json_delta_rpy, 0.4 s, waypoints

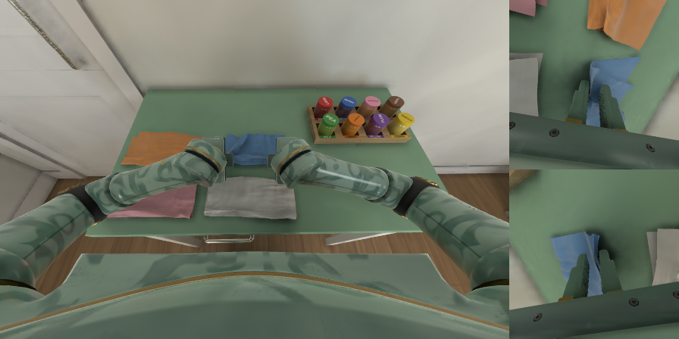R 432 -78 844, 57 -1 -82, -82 0 -57, 16. L 436 99 843, 58 0 -82, 82 0 58, 15. Base. Head 0 62. Camera 159 0 1284, 47 0 -88, 0 -100 0

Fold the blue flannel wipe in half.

{"right": {"position": {"x": -18.8, "y": -1.1, "z": 11.1}, "rotation": {"roll": 0.0, "pitch": 0.1, "yaw": 0.5}, "grip": 0.17}, "left": {"position": {"x": -19.0, "y": -0.7, "z": 10.1}, "rotation": {"roll": 0.0, "pitch": -0.2, "yaw": 0.0}, "grip": 0.18}, "base": {"forward": 0.0, "left": 0.1, "turn_left": 0.0}}
